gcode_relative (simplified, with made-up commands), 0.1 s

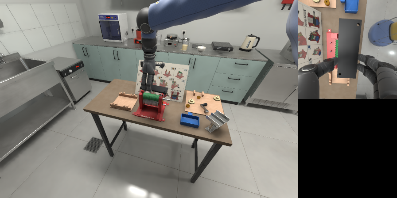R 771 20 244, 1 0 -100, -97 26 -1, 52, tips 0 -37 176, 15 38 178, -15 38 178. Base. Head 2 39. Camera 144 1 649, 77 3 -63, 4 -100 0

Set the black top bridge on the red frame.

G91 G1 X-0.4 Y0.2 Z-2.1 A0.0 B0.0 C0.0 S37.0
